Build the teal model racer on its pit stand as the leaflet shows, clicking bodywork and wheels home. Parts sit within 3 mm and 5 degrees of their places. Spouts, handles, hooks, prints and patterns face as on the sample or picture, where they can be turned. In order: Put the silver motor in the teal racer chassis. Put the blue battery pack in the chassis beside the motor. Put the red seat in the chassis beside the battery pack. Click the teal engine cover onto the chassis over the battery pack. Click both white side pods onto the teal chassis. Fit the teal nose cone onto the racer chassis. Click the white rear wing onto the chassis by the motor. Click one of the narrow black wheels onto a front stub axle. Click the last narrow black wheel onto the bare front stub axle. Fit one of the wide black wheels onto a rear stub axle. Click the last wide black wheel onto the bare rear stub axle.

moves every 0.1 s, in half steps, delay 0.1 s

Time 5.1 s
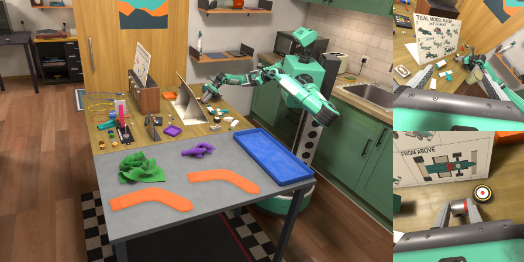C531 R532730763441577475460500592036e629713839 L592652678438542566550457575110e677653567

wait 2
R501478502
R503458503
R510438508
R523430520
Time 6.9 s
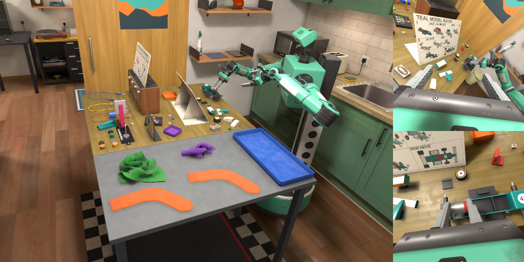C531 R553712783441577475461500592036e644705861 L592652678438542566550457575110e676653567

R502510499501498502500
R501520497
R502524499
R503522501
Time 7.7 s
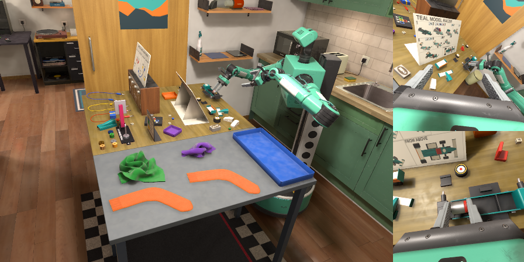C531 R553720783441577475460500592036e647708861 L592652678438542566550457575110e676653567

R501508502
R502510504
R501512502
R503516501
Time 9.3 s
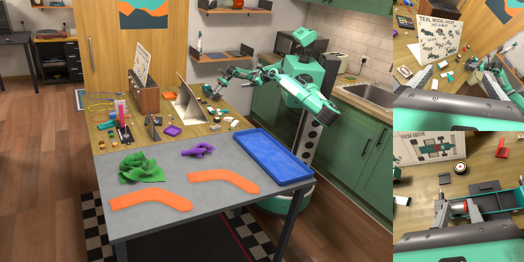C531 R554719784441576474460500592039e648708862 L590653674435543563547458578110e678652566

R518412510 L463518453487472500500
R513398505 L461518449487468500500
R506392504 L460520446487468500500
R503390501 L462520445484466499500
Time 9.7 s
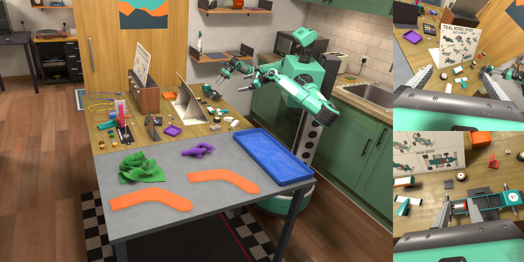C531 R557699785440576474460499592039e642700863 L581658664424548543529466589110e676654567

R500390500 L462518447484466499500
R498390501 L463518449485466500500
R496390500 L465518448485466500500
R498394501 L465518448485466500500
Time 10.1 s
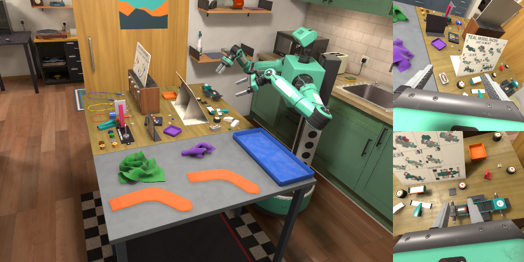C531 R556678785440576475460499592039e635692861 L573662654417552520508475596110e669658567

R498400501 L465518448486466498500
R498420501 L467518447486466498500
R500444500 L467518447485468500500
R503472501 L468516449485468500500
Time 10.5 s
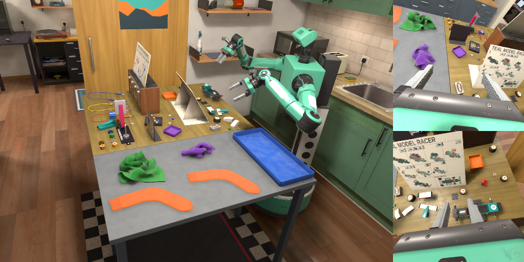C531 R555659785441576475460499592039e627680858 L565666642415553494483485597110e659666570

R503490503 L468516449484466499500
L468516449484466499500
L469516451487470500500
R503498501 L473514455489476501500
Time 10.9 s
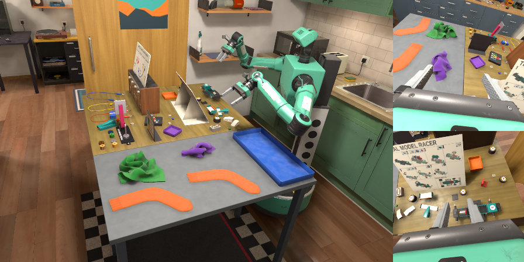C531 R555657785440576475460499592039e625678857 L557670630420551468460496592110e650672574

L479510463492484502500
L489504481496492500500
hold
hold
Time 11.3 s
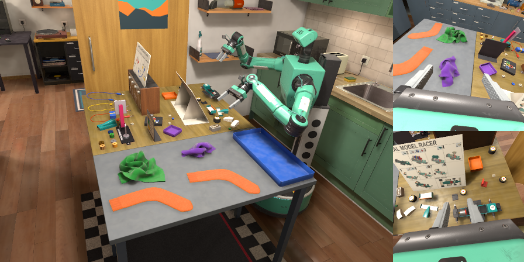C531 R555657785440576475460499592039e625678857 L553672624424550458451500587110e646675576

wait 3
R503500501 L503496503
hold
R503500501
hold
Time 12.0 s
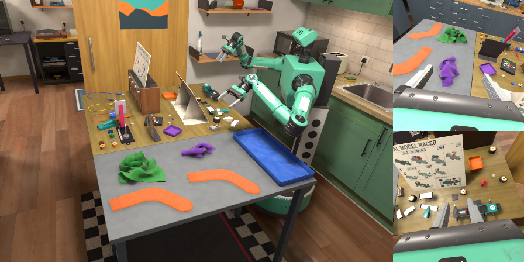C531 R555657785440576475460499592039e625678857 L553672624424550458451500587110e646675576

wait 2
B499503502
B498509504
B496517507
R504496494500500500500 L504500494 B494524510
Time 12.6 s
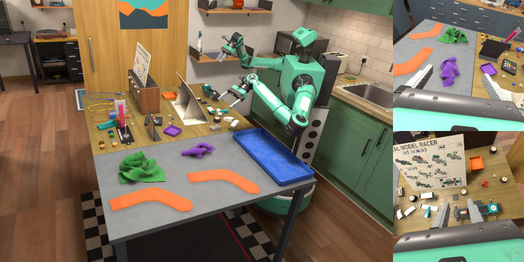C531 R555658782441576474459500591039e624678853 L554671622425550457451500587110e648675571

B493530513
B492535516
B490541518
B488546521
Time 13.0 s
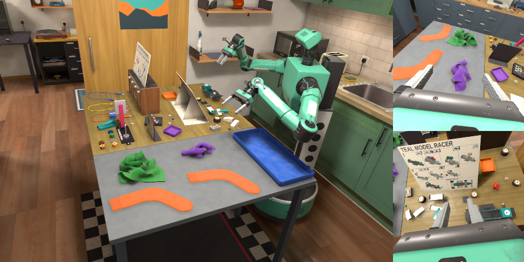C531 R555657761442576471455500590039e621678833 L561671601426550454447500585110e658674554

B487552523
B486556525
B484560527
B483563528
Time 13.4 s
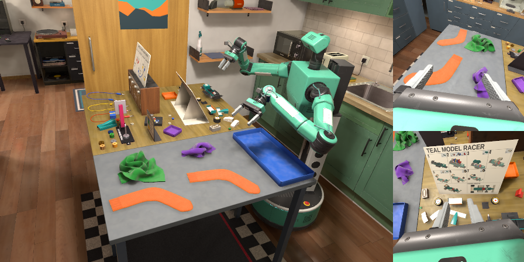C531 R557657732444576468450500587039e618678811 L572671572429550450442500581110e670674534

B483567529
B482569531
B481570532
B481571532
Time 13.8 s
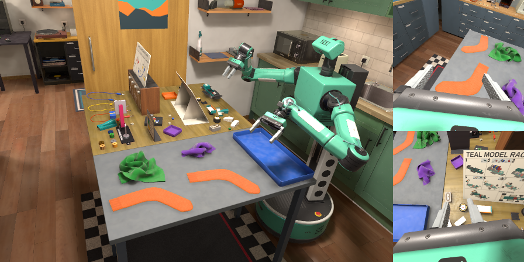C531 R563657684447576462442500581039e617678764 L595672526435550443434500575110e699674494

B482571532
B482570531
B482569531
B482568530
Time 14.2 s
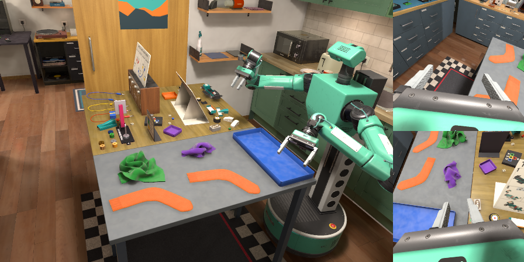C531 R572657644451576458435500576039e618678734 L617672490440550438428500569110e720674470

B483566530
B484562528
B485559526
B486555524
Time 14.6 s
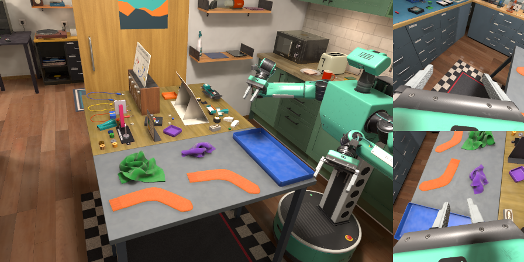C531 R586657603454576454429499570039e623678697 L644672453445550433422500563110e748674444

B487550523
B488545521
B490540518
B492534515
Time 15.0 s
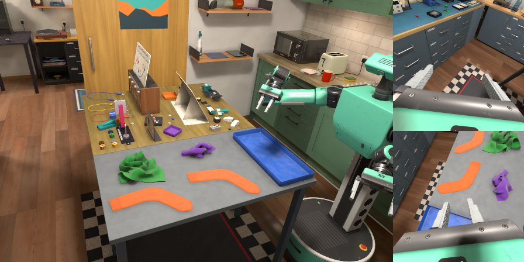C531 R598657573458576451424499565039e629678669 L667672427450550429418500557110e771675424

B493528512
B495521509
B497514506
B498507504
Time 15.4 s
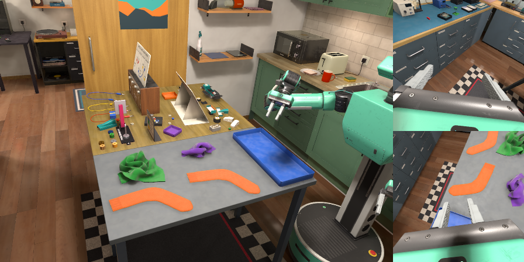C531 R607657555460576449421499562039e634678651 L681672412453550427416500554110e786675413

hold
hold
hold
hold
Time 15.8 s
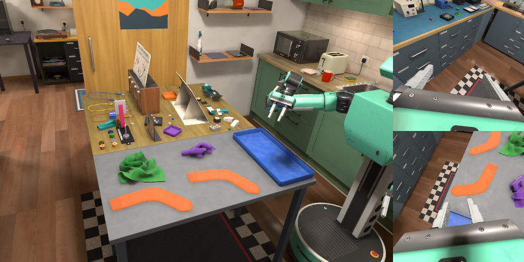C531 R607657554460576449421500562039e635678651 L682671412454550427416500554110e787675413

hold
B500501498
B500504494
B500508487
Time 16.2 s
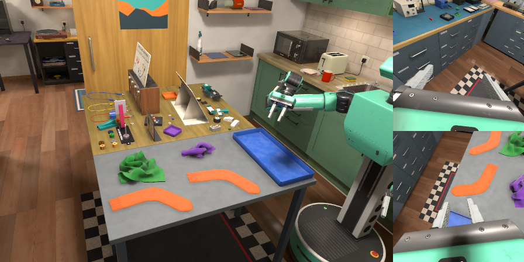C531 R607657554460576449421500562039e635678651 L682672411453550427416500554110e787674413

B500513480
B501518474
B501522467
B502526460
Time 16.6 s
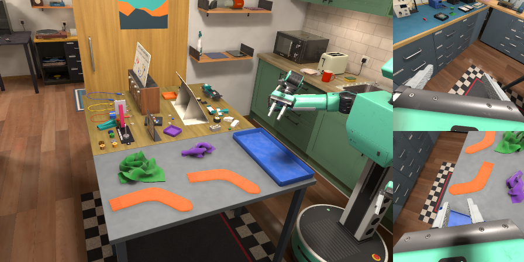C531 R609657559457576452426500567039e644678654 L673671412449550430419500559110e776675405

B502530454
B502534449
B502537444
B503540439
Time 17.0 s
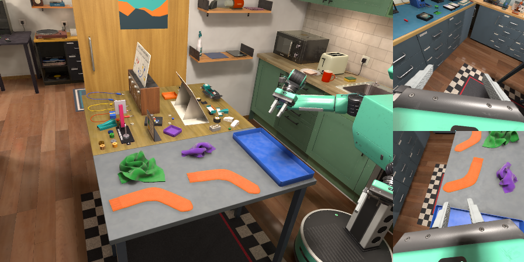C531 R611657568451576458434500575039e656678658 L658671414440550437427500569110e761675396

B503544434
B504547429
B504549425
B505550423
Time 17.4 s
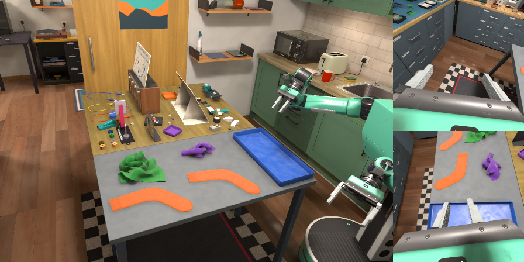C531 R618657581444576468450500587039e680678661 L634671421429550450442500582110e731675383

B505552420
B505554418
B505555416
R497500495 B507557414
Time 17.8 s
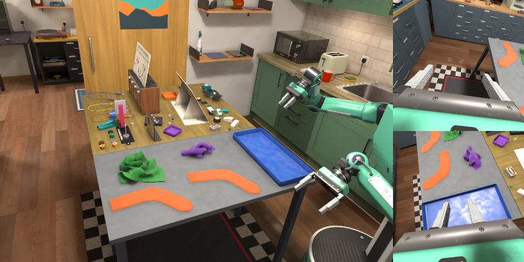C531 R631657596438576482472500596039e709678658 L608671437419550468463500593110e693675376

B507557414
B506557416
B505555417
B504553417
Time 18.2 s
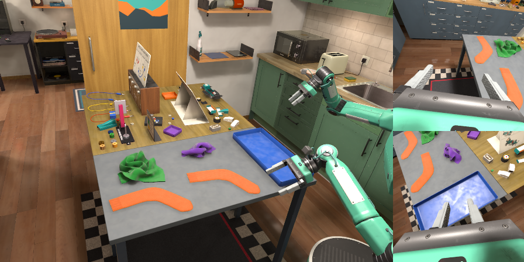C531 R645657606435576499497499600039e735678646 L582672458414550489488500599110e651675378

B504551418
B504550421
B504549424
B505548426
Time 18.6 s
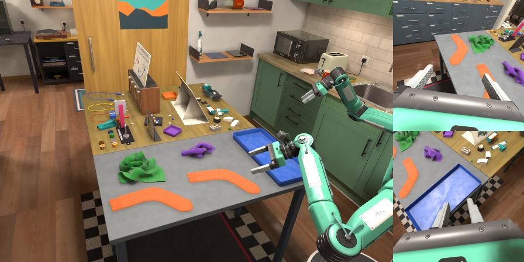C531 R664657615437576514522500598039e760678631 L568670486414549510512500599110e613675391

B504546431
B502543437
B502539441
B503535446
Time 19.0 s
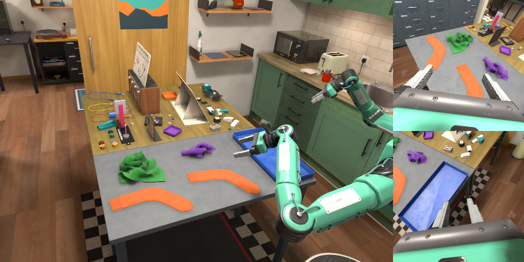C531 R681656616442576529544499590039e779677609 L557671513419550530535500594110e579673410

B502531451
B502528457
B501524463
B501520470
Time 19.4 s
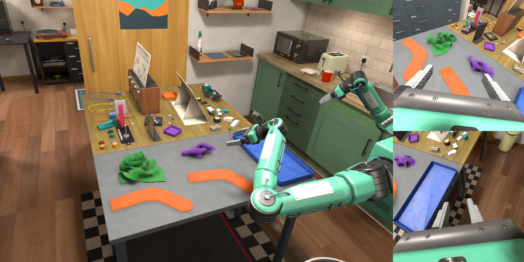C531 R691657617446576536555500584039e786677598 L556671531423550540547500589110e565673422

B500515477
B501511483
B500507490
hold
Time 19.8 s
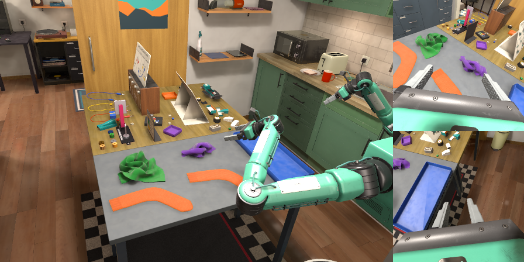C531 R697657616449576540561500579039e790677590 L555671540426550546553500585110e557673431

B500503500
B500507500
B500512500
B500516500
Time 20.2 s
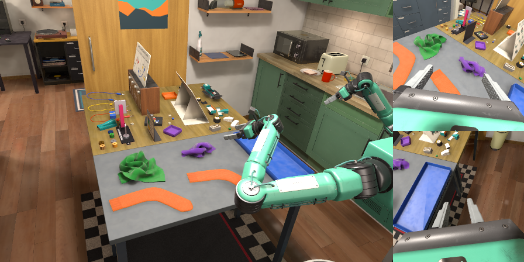C531 R697657616449576540562500579039e789677589 L555670541427549546554500584110e555673431

B500521500
B500526500
B500530500
B500534500
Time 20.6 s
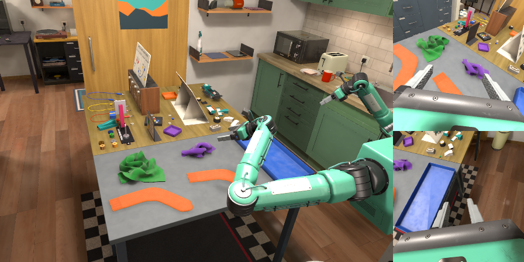C531 R687657611449576540562500579039e777677584 L545671537427550546554500584110e544673426

B500538500
B500546501
B500551501
B500550500
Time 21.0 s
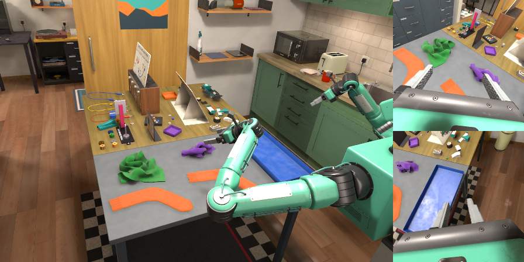C531 R669657604449576540561499579039e764678576 L526672529427550546553500585110e527674423

B500551499
B500553500
B500556501
B500560501
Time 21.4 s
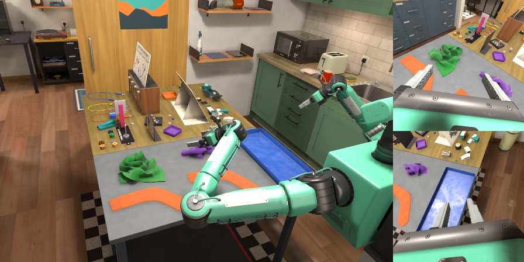C531 R650657595449576540562500579039e743678567 L507671521427550546554500584110e505675414

B500564500
B500566500
B500569500
B500571500
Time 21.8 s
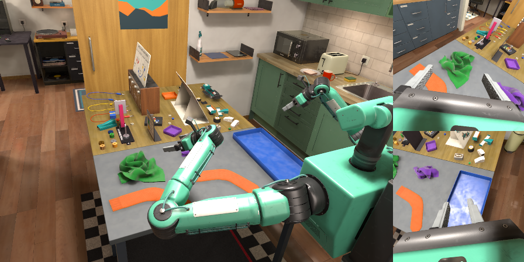C531 R623657584449576540561500579039e717678555 L481671509427550546553500585110e479675403

B500572500
B500574500
B500575500
B500575501
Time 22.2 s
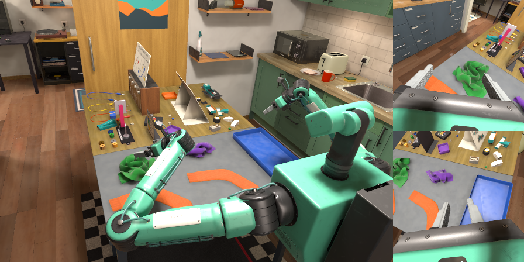C531 R598657573449576540561500579039e695678546 L456671498427550546553500585110e457675393

B500575501
B500576500
B500576500
B500575500
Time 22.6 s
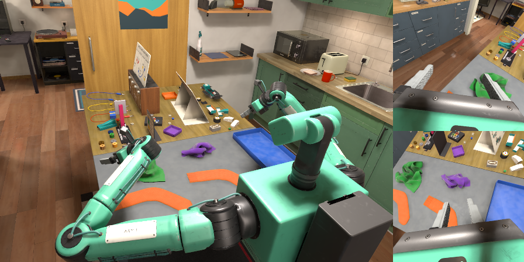C531 R568657560449576540561500579039e665678533 L426671485427550546553500585110e427675380

B500575500
B500574500
B500573501
B500571501
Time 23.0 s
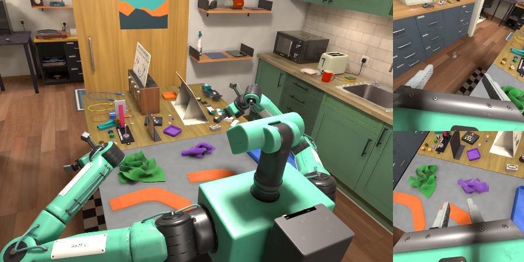C531 R534657546449576540561500579039e628678517 L392671471427550546553500585110e390675364

B500570500
B500568500
B500565500
B500563500
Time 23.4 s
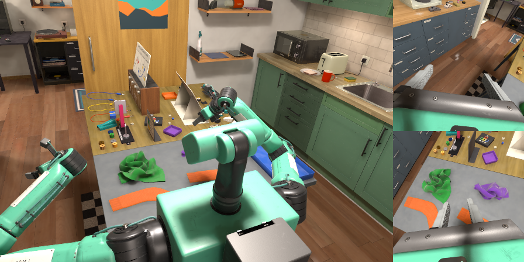C531 R506657534449576540561500579039e601678506 L364671458427550546553500585110e363675352

B500561500
B500557500
B500554500
B500551501
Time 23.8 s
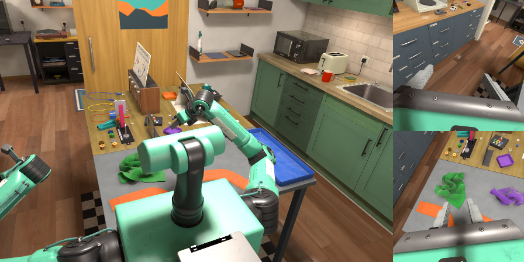C531 R483657524449576540561499579039e578678496 L341671448427550546553500585110e340675342

B500548501
B500544500
B500540500
B500536500
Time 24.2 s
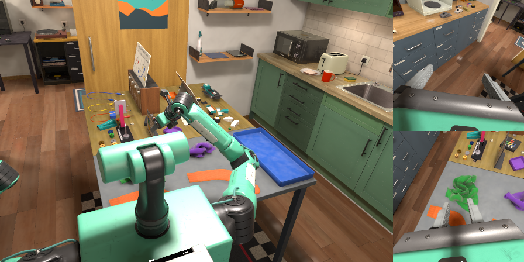C531 R466657516449576540561499579039e564678490 L324671441427550546553500585110e327675336

B500532500
B500528500
B500523500
B500518500
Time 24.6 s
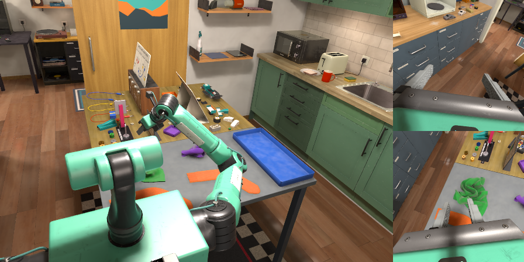C531 R452657510449576540561500579039e548678483 L310671435427550546553500585110e311675329

B500514500
B500510500
hold
hold
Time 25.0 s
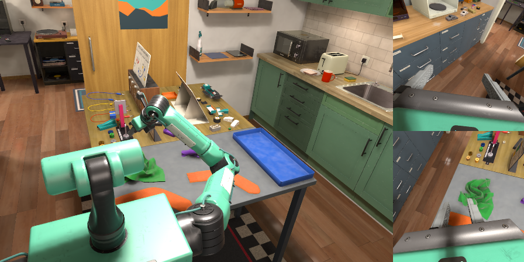C531 R445657507449576540561499579039e545679481 L303672432427550546553500585110e307675328

hold
hold
hold
hold
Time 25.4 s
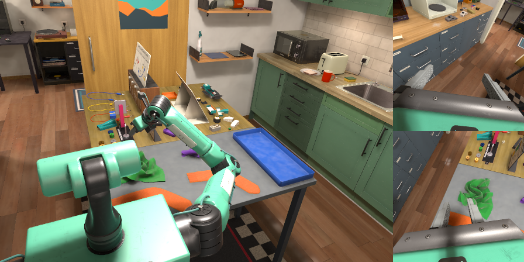C531 R447657509449576540561500579039e547679481 L305671433426550546553500585110e307676331

hold
hold
L504500500
hold
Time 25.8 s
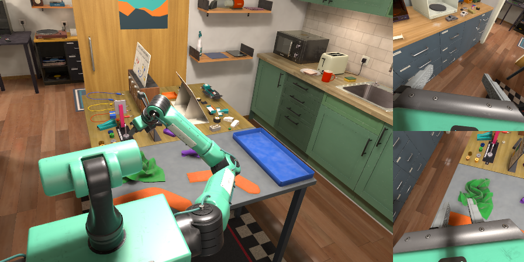C531 R447657508449576540561500579039e546679481 L305671432426550546553500585110e307675330

hold
B500501499
B500504494
B500508487
